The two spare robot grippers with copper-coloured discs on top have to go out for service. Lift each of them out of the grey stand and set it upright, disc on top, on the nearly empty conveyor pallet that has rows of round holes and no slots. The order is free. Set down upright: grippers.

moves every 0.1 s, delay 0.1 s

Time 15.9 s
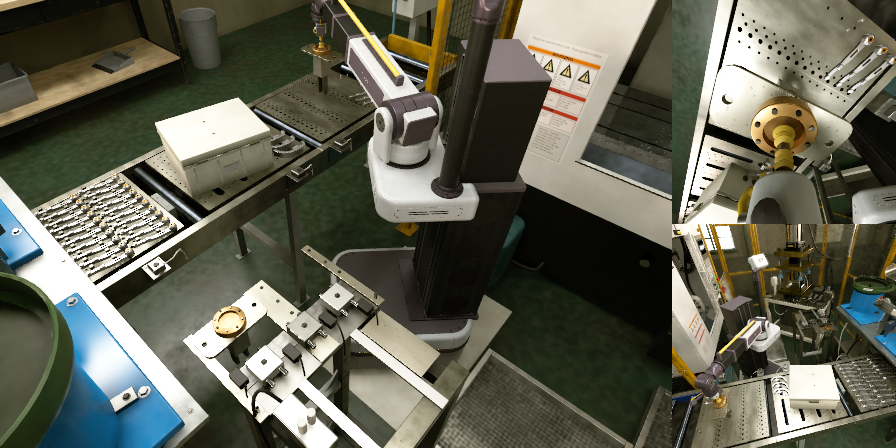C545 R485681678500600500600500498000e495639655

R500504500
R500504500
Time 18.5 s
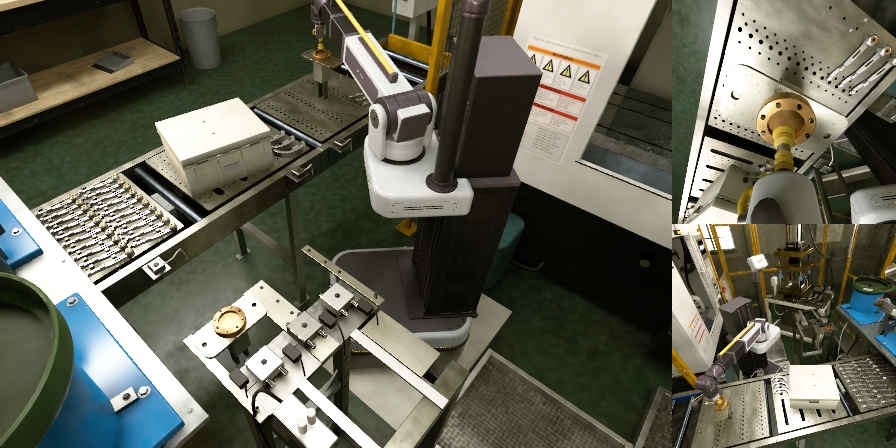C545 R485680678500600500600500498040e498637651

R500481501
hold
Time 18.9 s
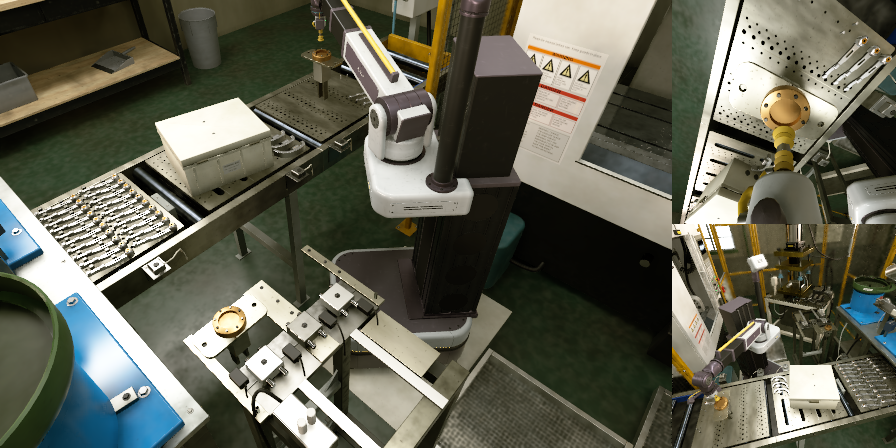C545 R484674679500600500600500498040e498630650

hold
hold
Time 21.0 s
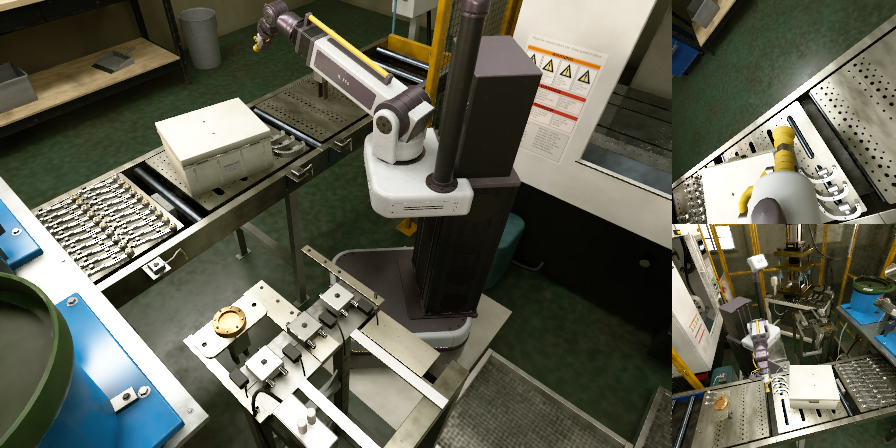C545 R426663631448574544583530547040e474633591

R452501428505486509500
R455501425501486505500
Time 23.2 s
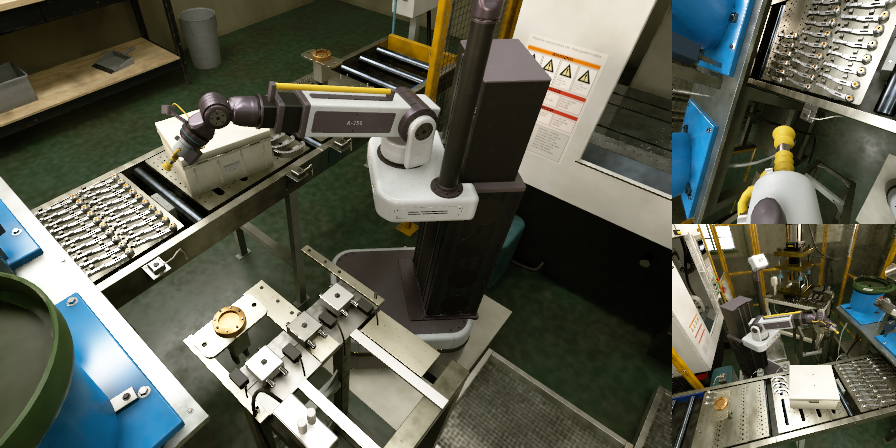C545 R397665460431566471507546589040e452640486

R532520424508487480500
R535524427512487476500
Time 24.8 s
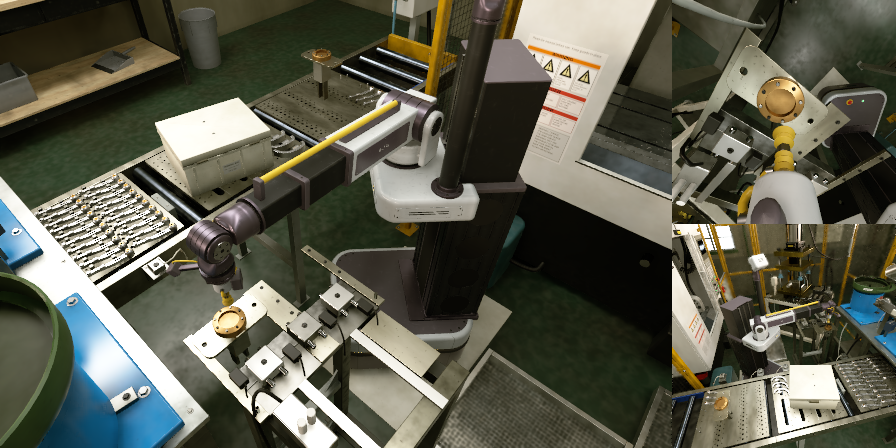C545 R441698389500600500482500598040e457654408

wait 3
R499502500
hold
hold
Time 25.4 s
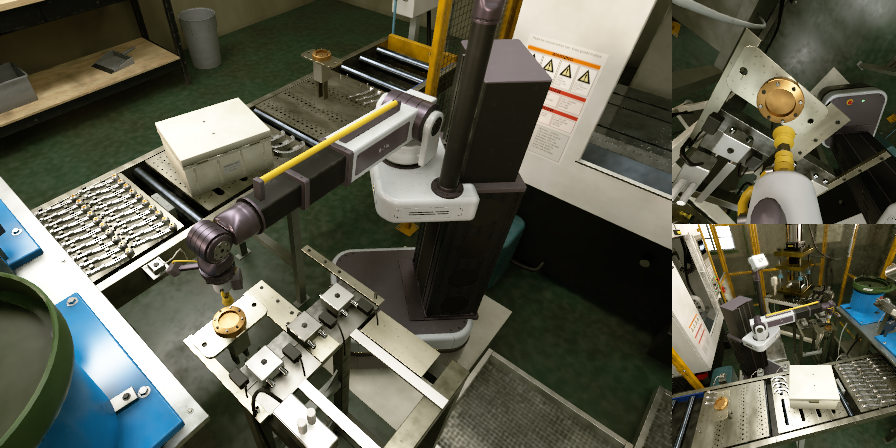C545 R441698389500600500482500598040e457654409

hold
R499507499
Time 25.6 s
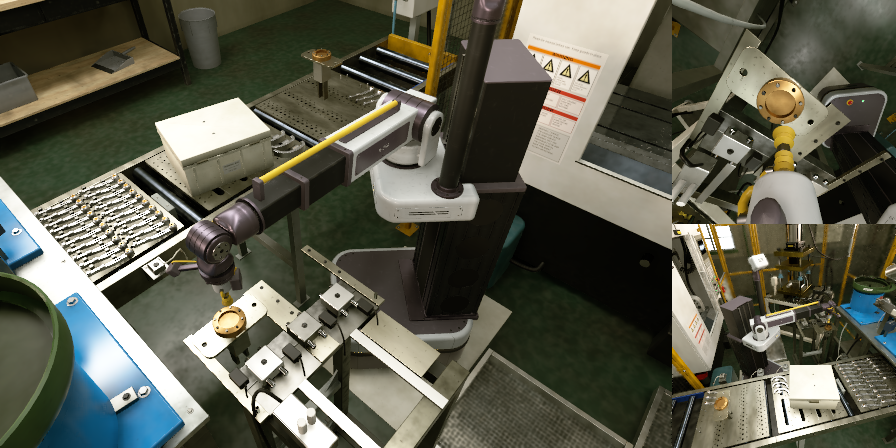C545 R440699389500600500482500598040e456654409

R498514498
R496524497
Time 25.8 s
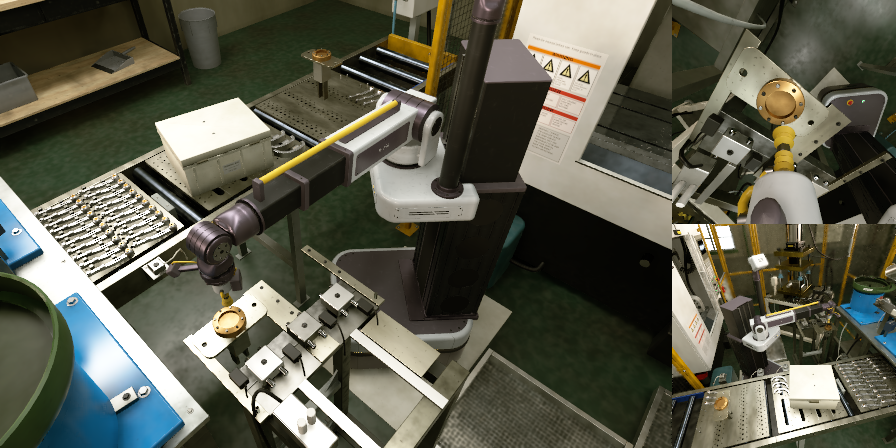C545 R440700389500600500482500598040e456654408

R495528496500500500460
R495529497
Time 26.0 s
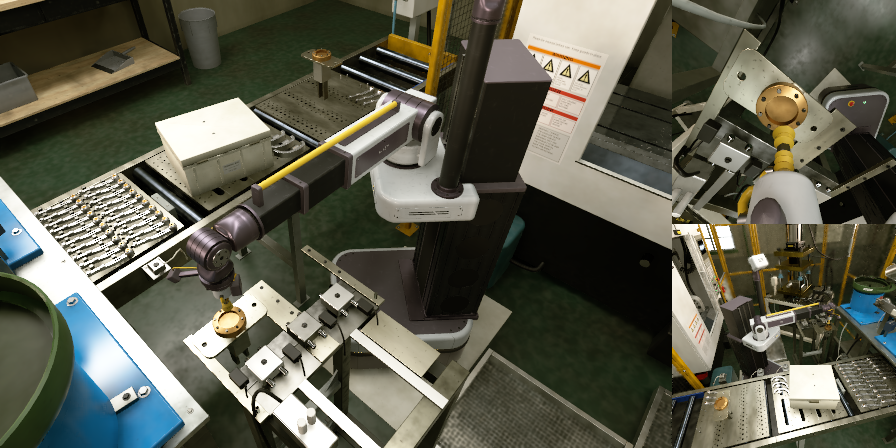C545 R439704389500600500482500598040e456658408

R497524498
R499518499
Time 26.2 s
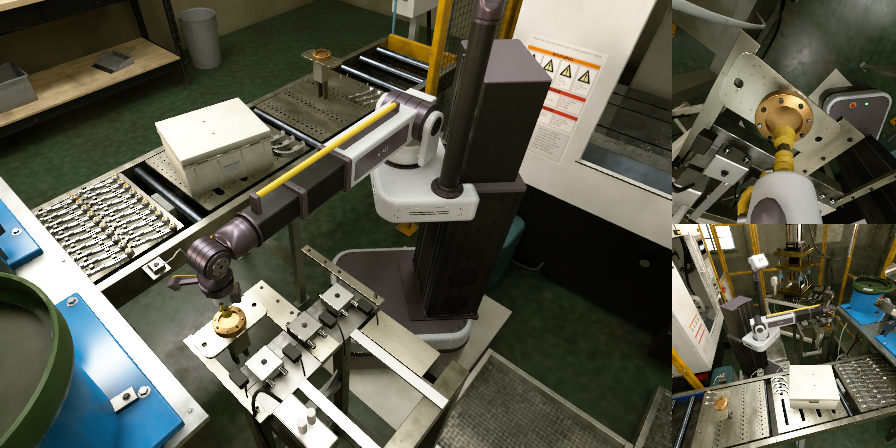C545 R438710388500600500482500598000e455662407

R500513500
R500509500
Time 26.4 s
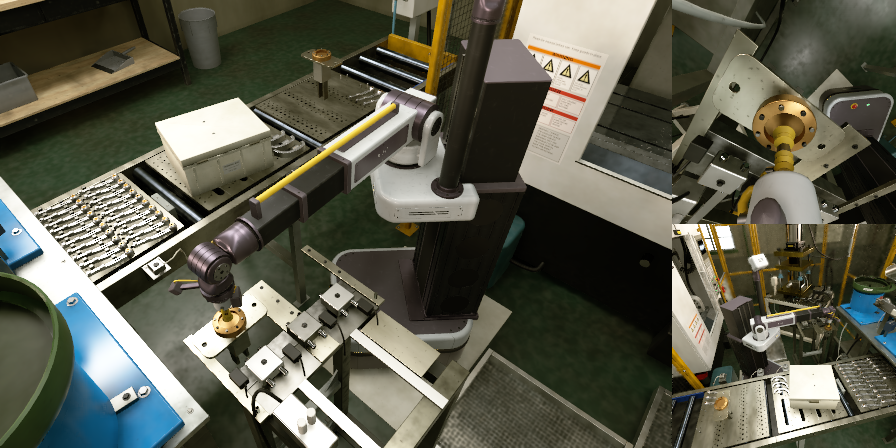C545 R438713388500600500482500598000e454666407

R500506500
hold
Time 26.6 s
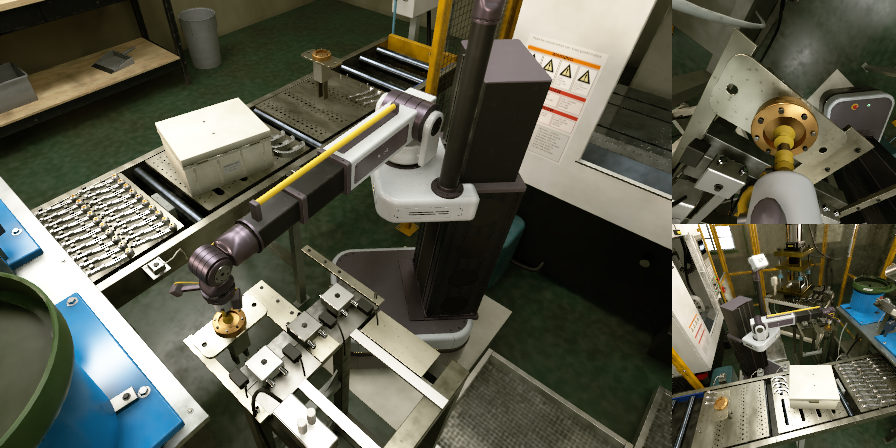C545 R438714388500600500482500598000e454667407

hold
R500499500
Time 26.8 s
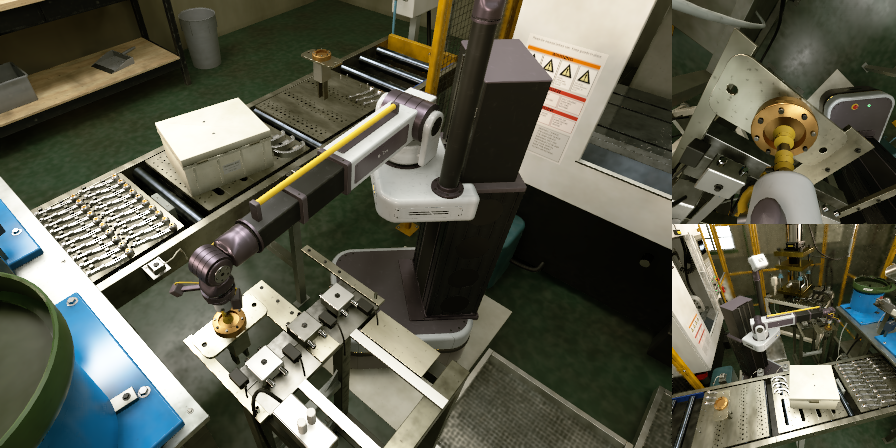C545 R438714388500600500482500598000e454667407

R500493500
R500482500
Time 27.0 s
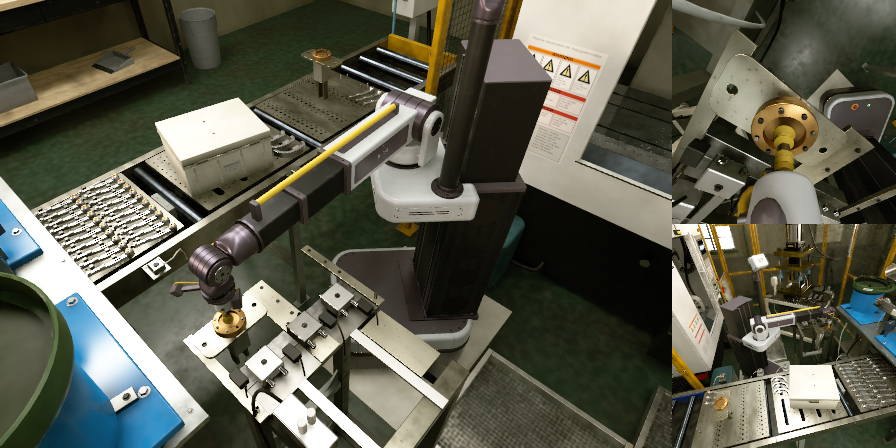C545 R438714388500600500482500598000e454667407

R500470500
R500458500
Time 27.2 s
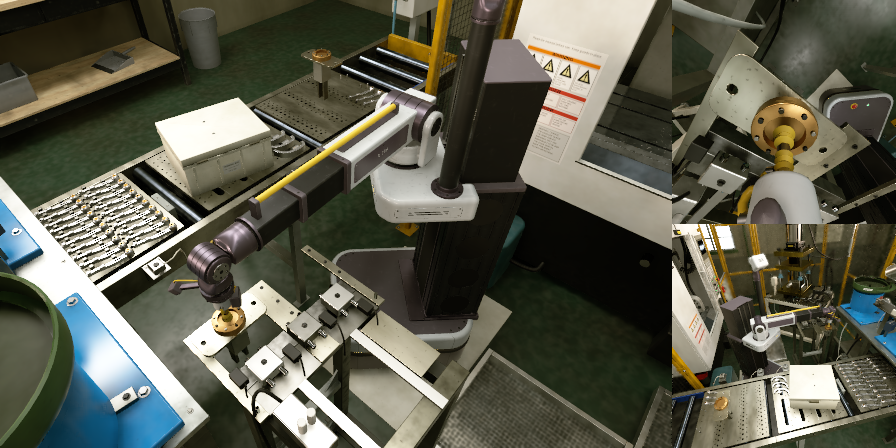C545 R438711388500600500482500598000e454665407

R500447500
R501439500
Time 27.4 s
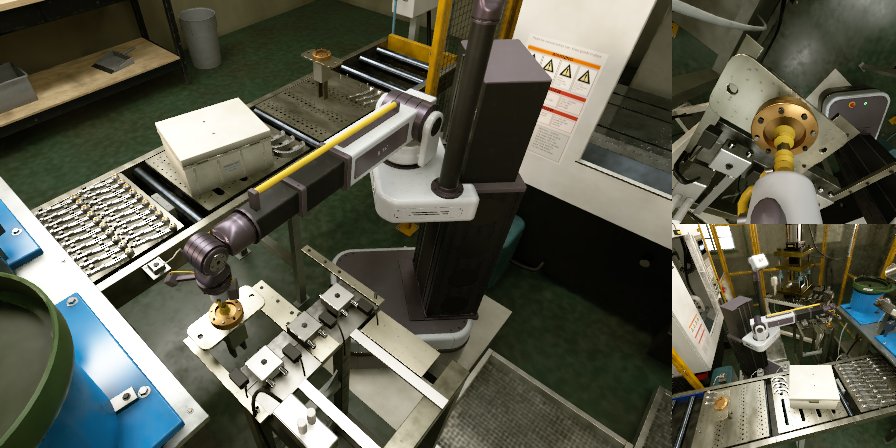C545 R438703388500600500482500598000e454659407

R501435500
R501434500
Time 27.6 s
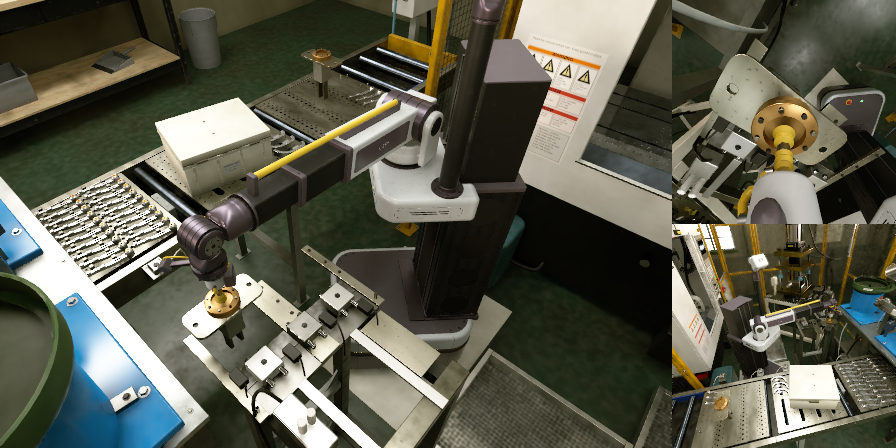C545 R438691388500600500482500598000e454650407

R500433500
R499433501
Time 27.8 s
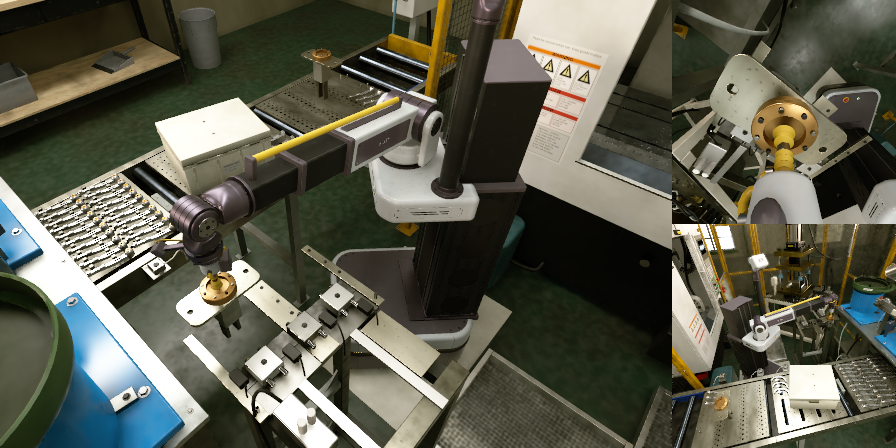C545 R438678388500600500482500598000e454639407

R497435503
R494442507
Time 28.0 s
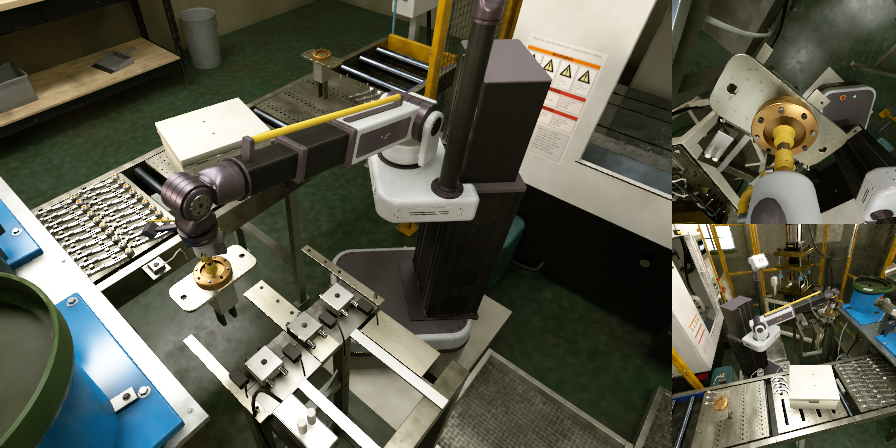C545 R438666388500600500482500598000e454628407

R491452510
R491466511
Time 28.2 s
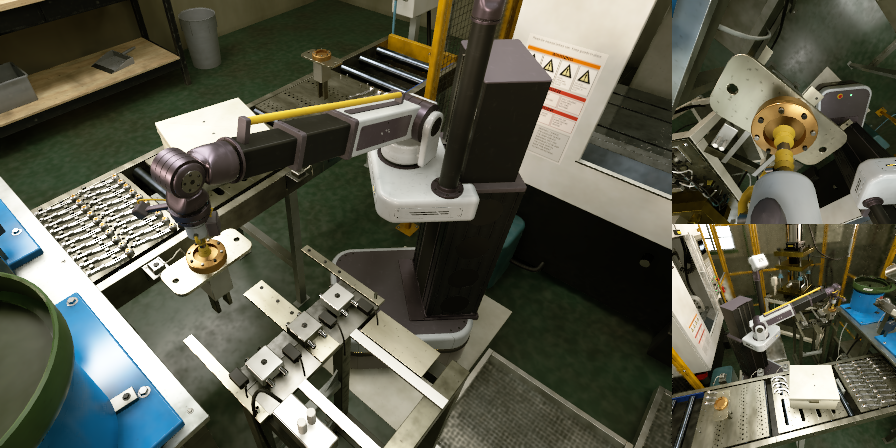C545 R436655390500600500482500598000e452618407

R492478509
R496488506
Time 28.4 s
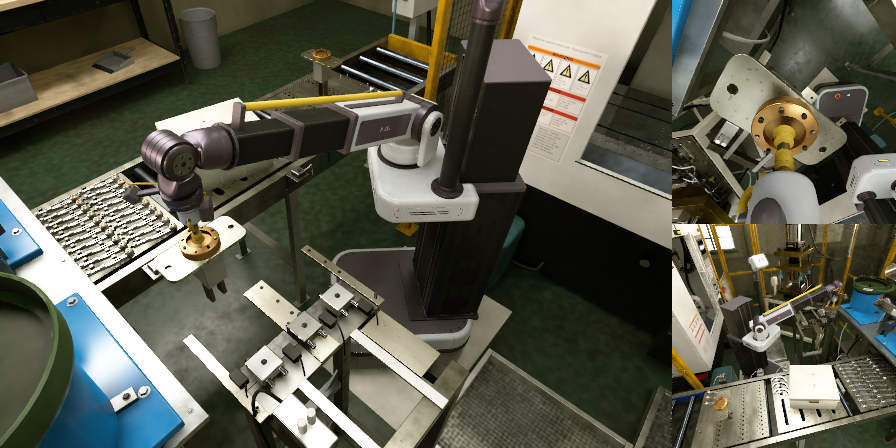C545 R434649392500600500482500598000e451612409

hold
hold
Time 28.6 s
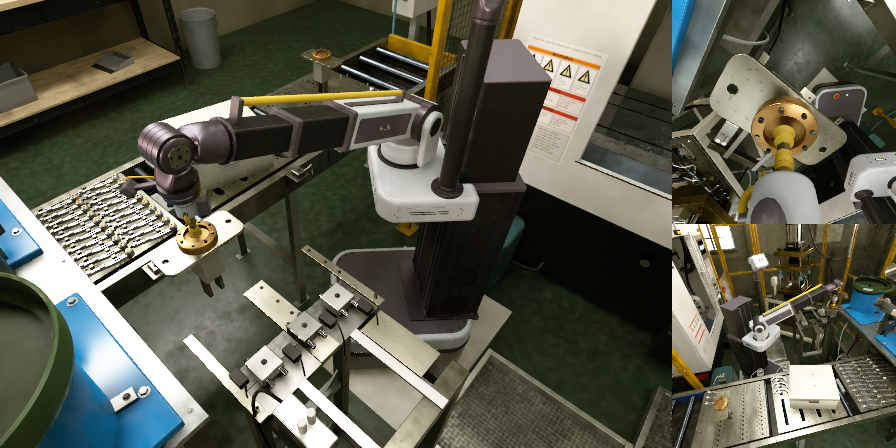C545 R434647393500600500482500598000e450609410

hold
R496492505500501500500
R491486512500502500500
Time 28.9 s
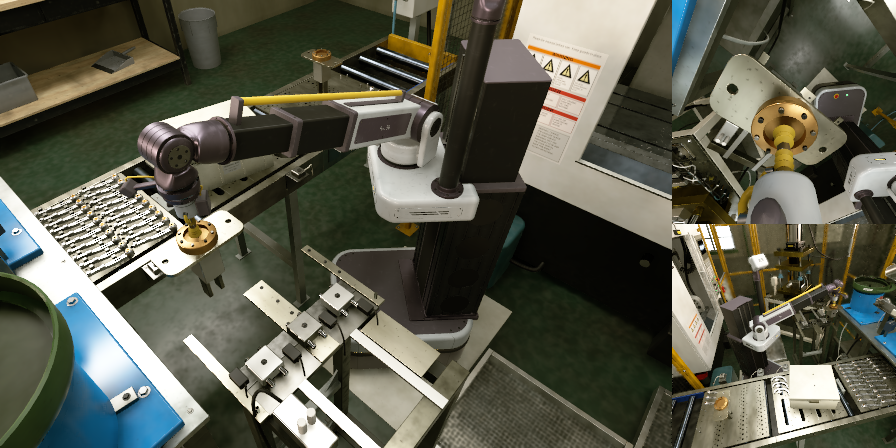C545 R434647393500600500482500598000e449609410

R482481523500504500500
R474481534500506500500
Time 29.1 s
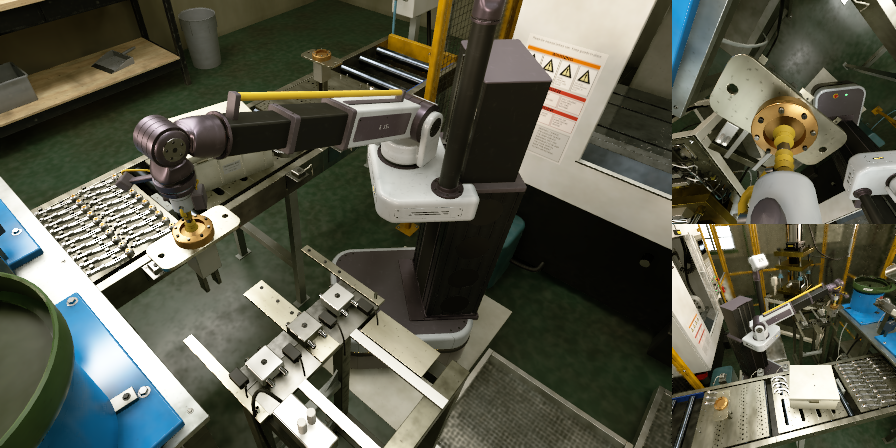C545 R431645395500600500484500599000e448608412

R465485546500509500500
R460490557500511500500
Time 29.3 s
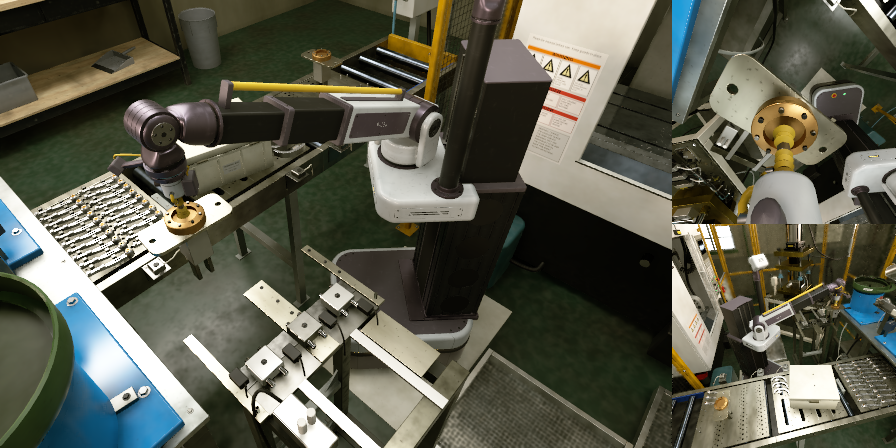C545 R426641402500600500489500599000e444605417

R460495563500512500500
R461497566500512500500
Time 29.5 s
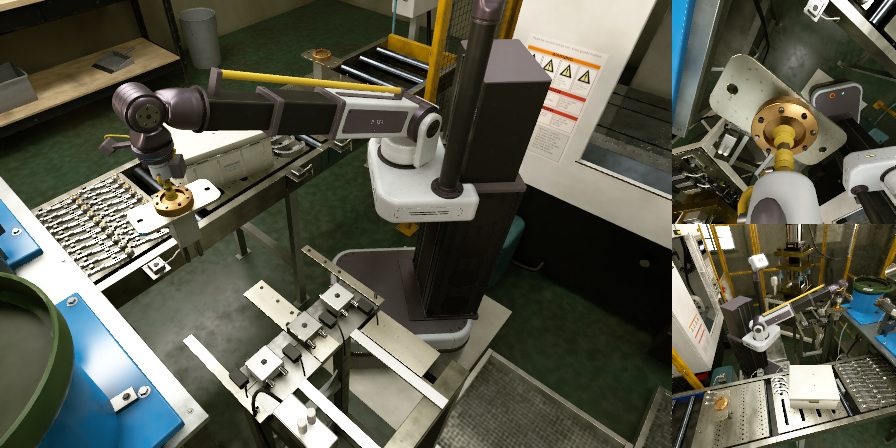C545 R418640414500600500496500600000e437603426

R464498568500512500500
R466498568501512500500
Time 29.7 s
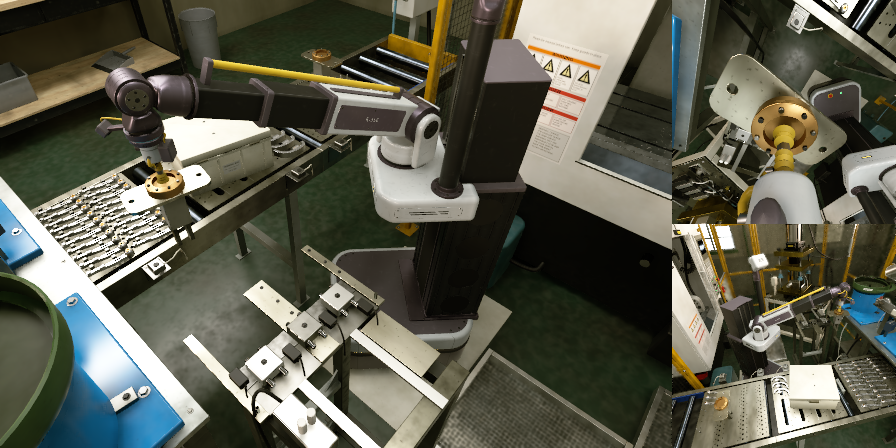C545 R410640426501600500504500600000e431603437

R469498570501512500500
R472498570501512501500
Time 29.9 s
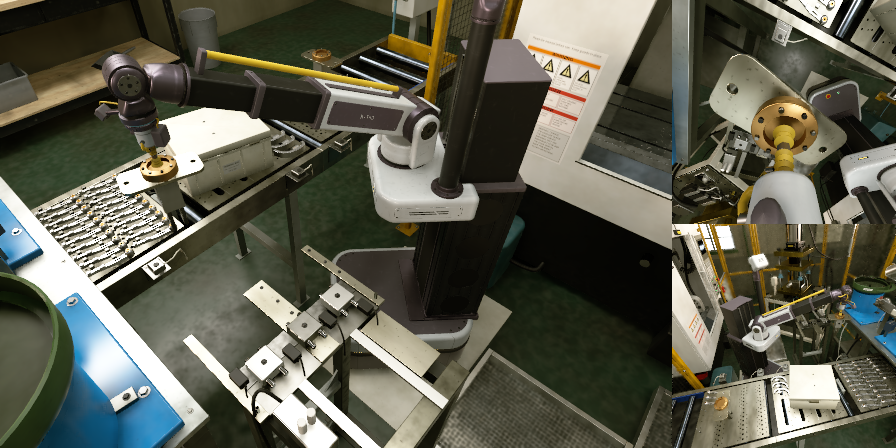C545 R404640440501600500512500599000e425603448

R475498572500512501500
R478498572500512500500
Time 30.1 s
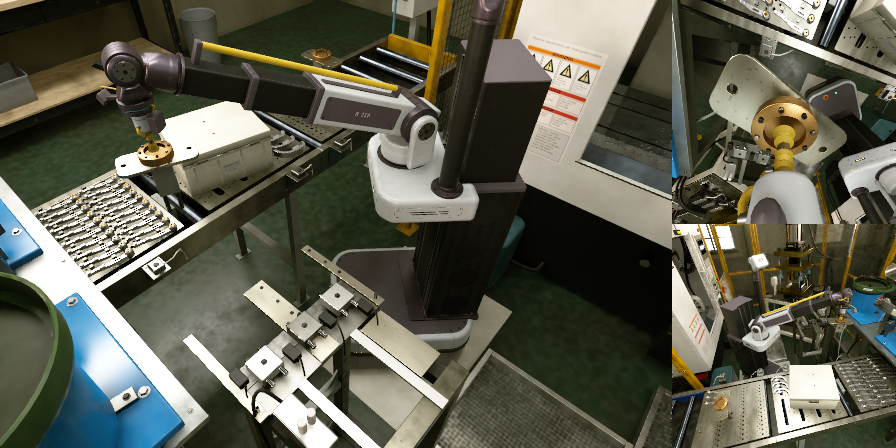C545 R398640453500600500520500598000e420603460

R481498574500512500500
R484499574500512500500
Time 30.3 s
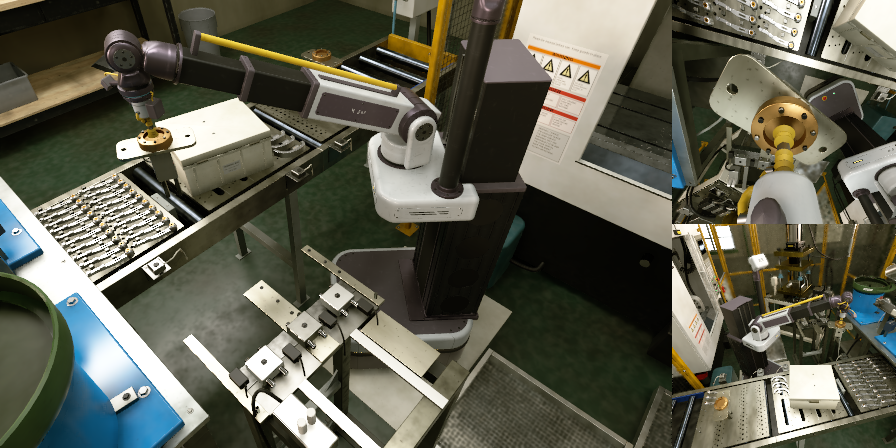C545 R394640467501600500528500596000e416603472

R487499575500512500500
R489500575501512500500
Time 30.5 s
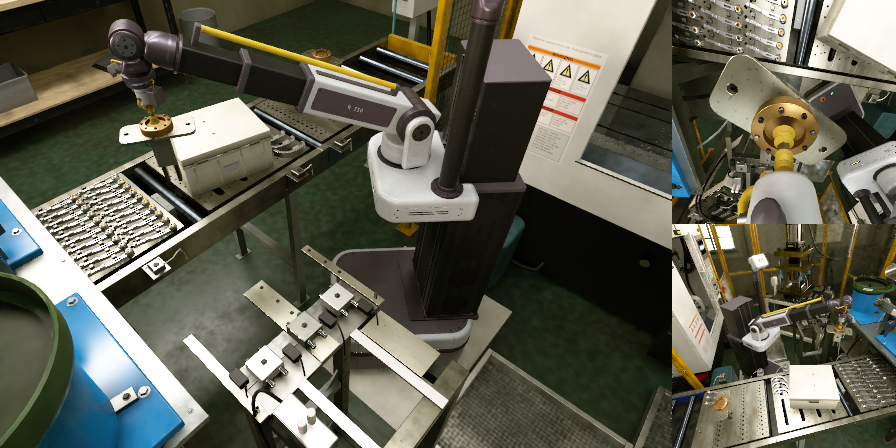C545 R391640482500600500536500593000e414604485

R493500576501512500500
R496500576501512501500
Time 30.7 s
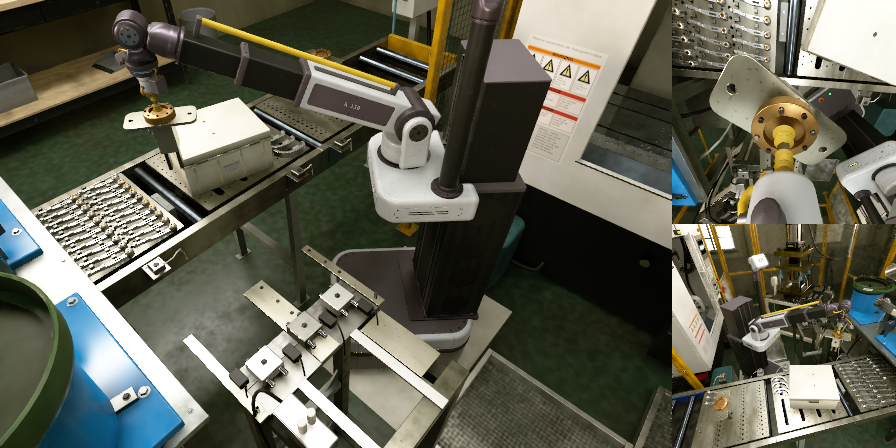C545 R388641496501600500543500590000e411604497

R500500577500512500500
R502500577500512500500
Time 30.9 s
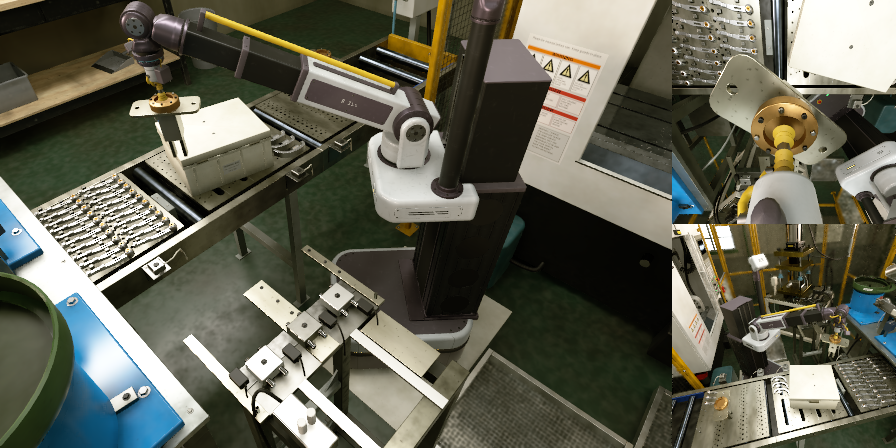C545 R388641511500600500550500587000e411604510

R506500576500512500500
R509500575501512500500
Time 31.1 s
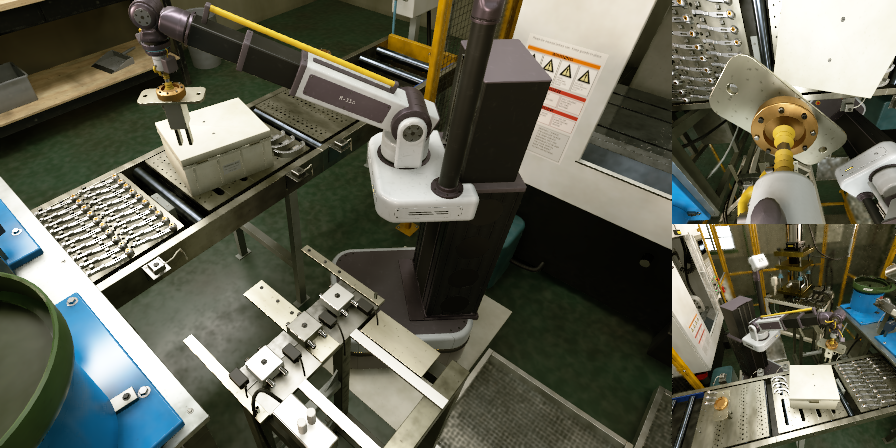C545 R388642526500600500557500582000e411605523

R512500575501512500500
R515499574500512500500
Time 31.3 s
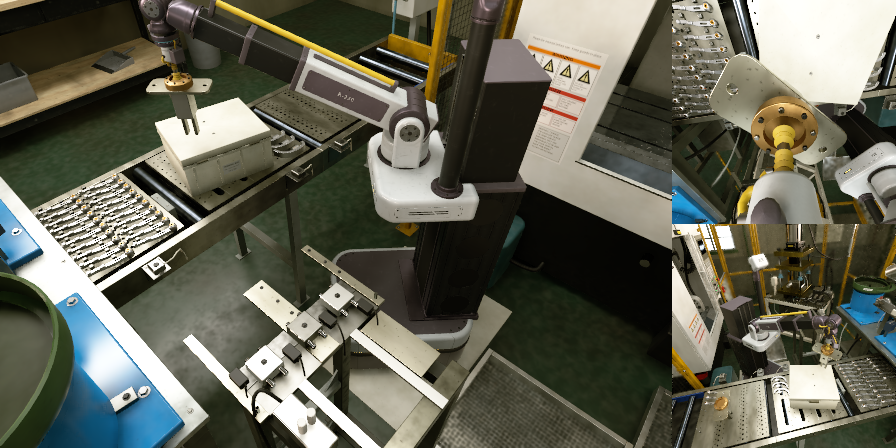C545 R390642541500600500563500577000e412605535

R518499573500512500500
R522499573500512500500
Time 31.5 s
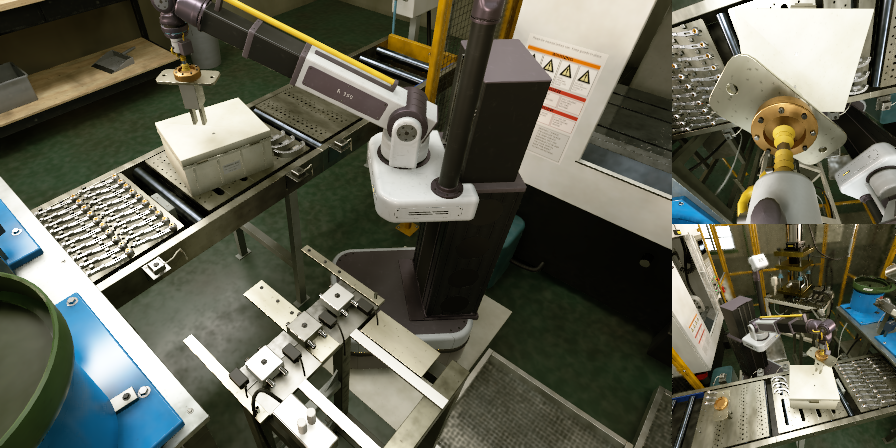C545 R393643555500600500569500572000e414606547

R525499572501512500500
R527499571501512500500
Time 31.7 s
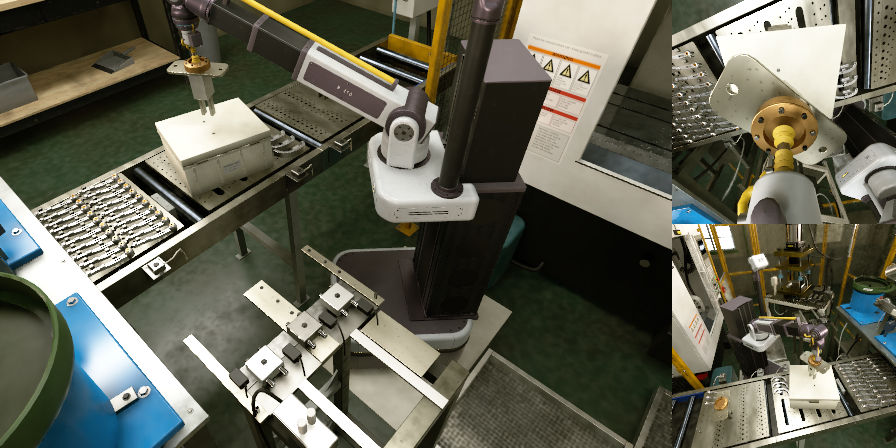C545 R397643569500600499575500566000e418606560

R530499569501512500500
R533499568500512500500
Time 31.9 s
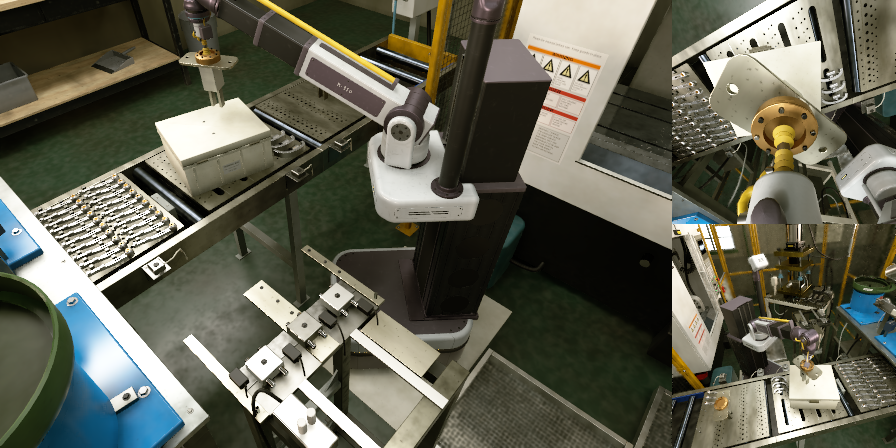C545 R402643583500600500580500560000e422606571

R537499567500512500500
R539499565500512500500
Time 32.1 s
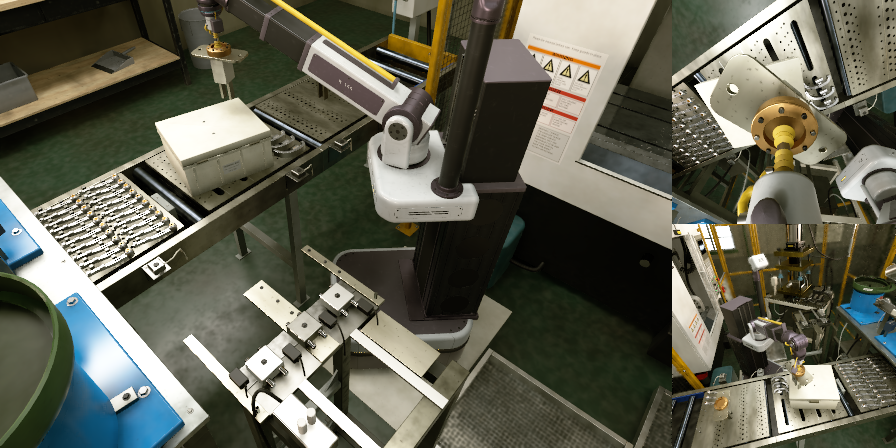C545 R408643596500600500585500553000e428607583

R542504563501511500500
R543511560501511500500
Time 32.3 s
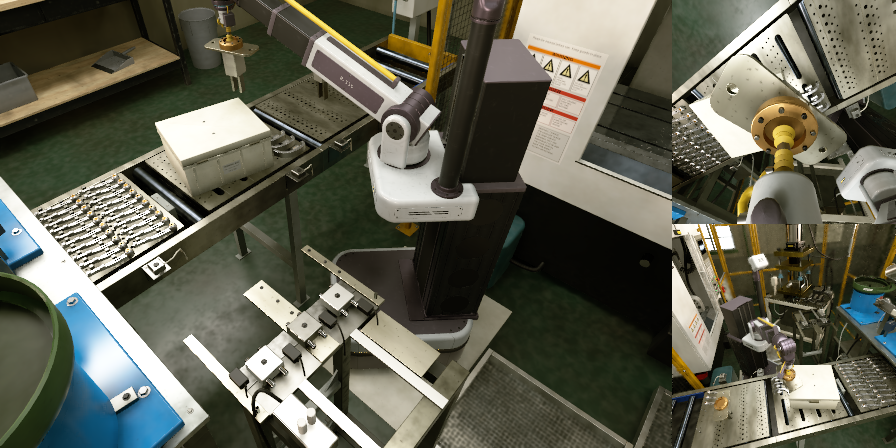C545 R416644609500600500589500546000e434607594

R544521555500511500500
R545528552500511500500
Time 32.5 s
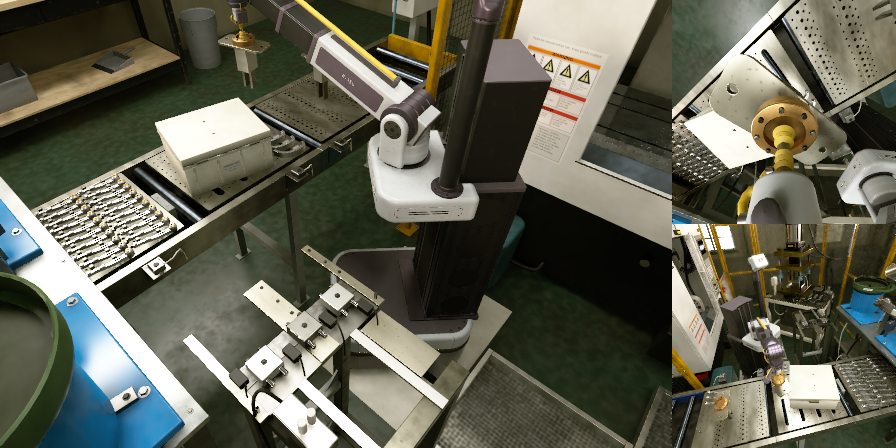C545 R424647620500600500592500540000e441609604

R546534549500511500500
R546538546501510500500
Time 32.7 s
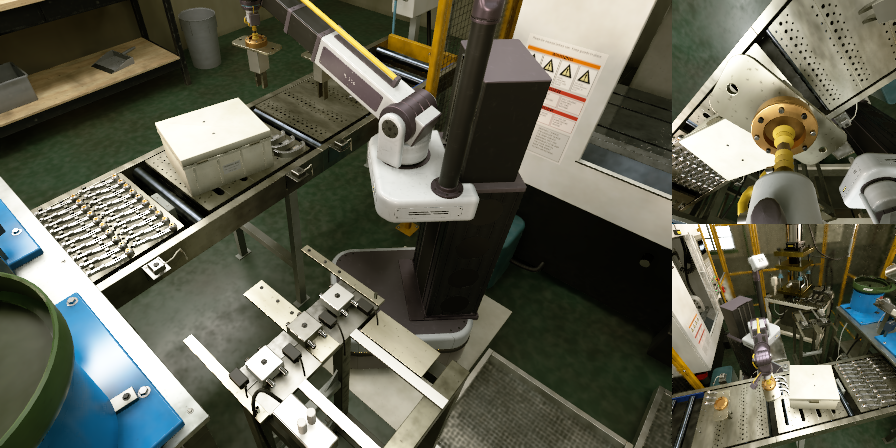C545 R433653630500600500594500533000e448614613

R545542541500509500500
R544545538500509500500
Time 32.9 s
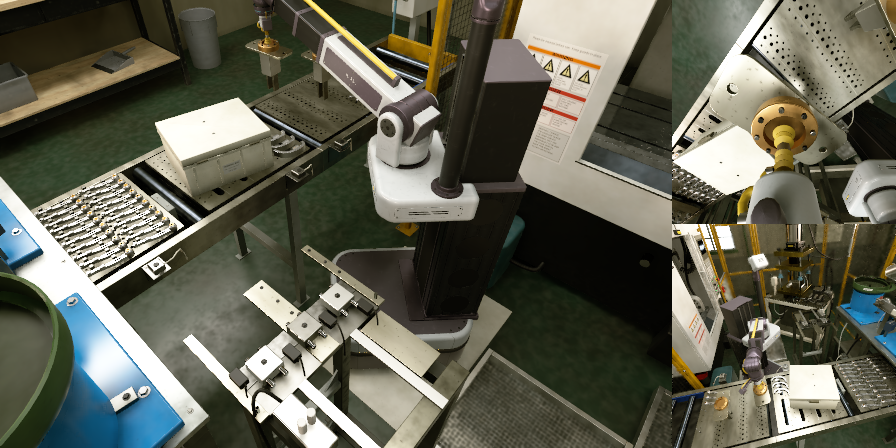C545 R442661639500600500596500527000e456620620

R539545532500507500500
R534543525501505500500
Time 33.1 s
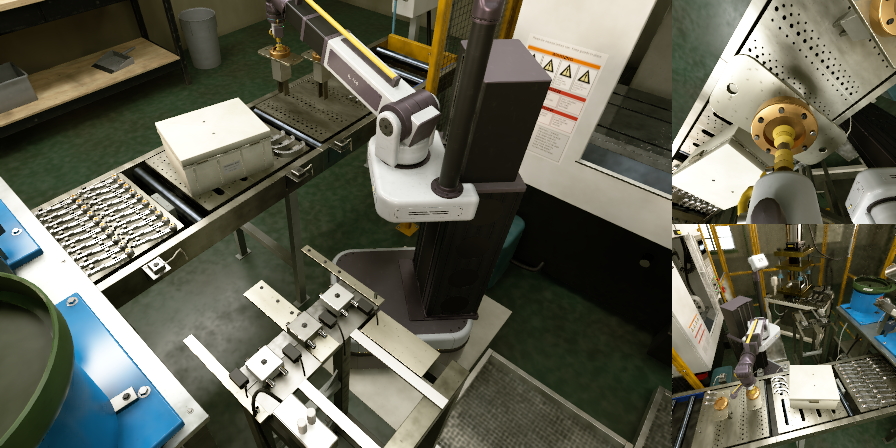C545 R450670647500600500598500521000e464628627

R525539517
R518534511
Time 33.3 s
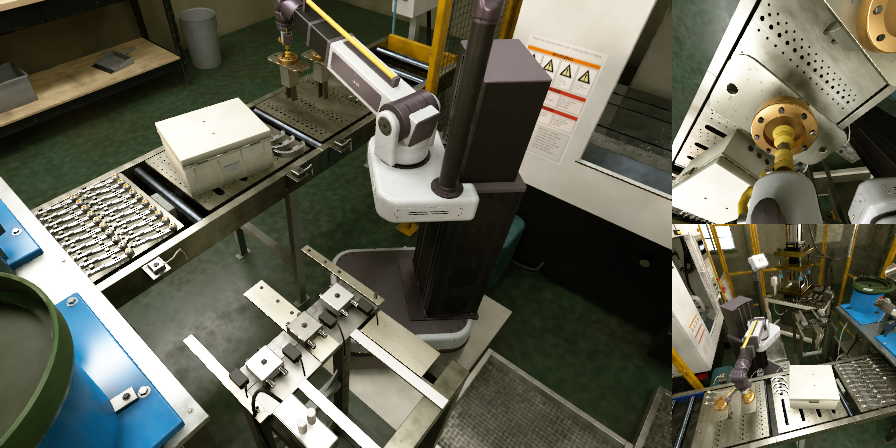C545 R456679651500600500598500518000e470636631

R510525506
R506516503
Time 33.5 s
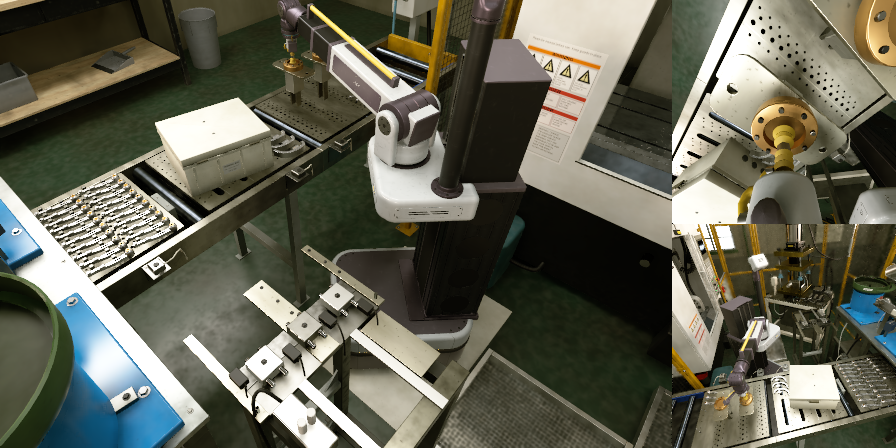C545 R459686653500600500598500518000e473642633

R502507501
R501501500
